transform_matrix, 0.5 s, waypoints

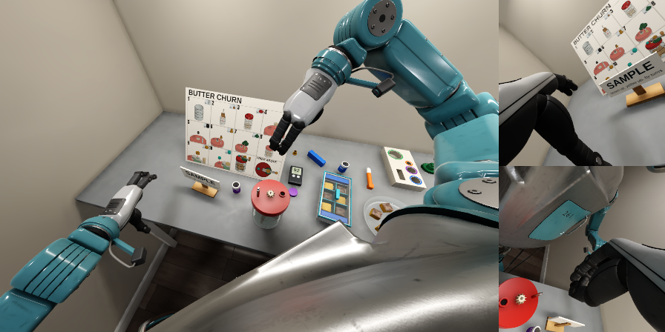R 297 -204 329, 14 25 -96, -38 91 18, 6, tips 15 34 124, 24 55 126, 7 55 125. L 419 120 142, 37 -16 -91, -84 36 -41, 96, tips 16 25 116, 21 -119 116, 4 -119 117. Base. Head -27 51. Camera 107 -34 569, 56 -28 -78, -45 -89 0
right matrix: -0.913 -0.382 0.140 0.297 -0.341 0.906 0.250 -0.204 -0.222 0.180 -0.958 0.329; gripper: 0.006; thumb: 0.015 0.034 0.124; index: 0.024 0.055 0.126; middle: 0.007 0.055 0.125
left matrix: -0.391 -0.841 0.374 0.419 -0.920 0.356 -0.162 0.120 0.003 -0.407 -0.913 0.142; gripper: 0.096; thumb: 0.016 0.025 0.116; index: 0.021 -0.119 0.116; middle: 0.004 -0.119 0.117
base: 0.000 0.000 0.000
head: -0.463 0.898

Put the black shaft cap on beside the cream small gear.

right matrix: -0.907 -0.421 0.000 0.289 -0.421 0.907 0.007 -0.194 -0.003 0.006 -1.000 0.220; gripper: 0.000; thumb: 0.016 0.044 0.121; index: 0.023 0.048 0.123; middle: 0.006 0.051 0.123
left matrix: -0.391 -0.841 0.373 0.419 -0.920 0.356 -0.162 0.120 0.004 -0.407 -0.913 0.142; thumb: 0.015 0.026 0.115; index: 0.021 -0.120 0.116
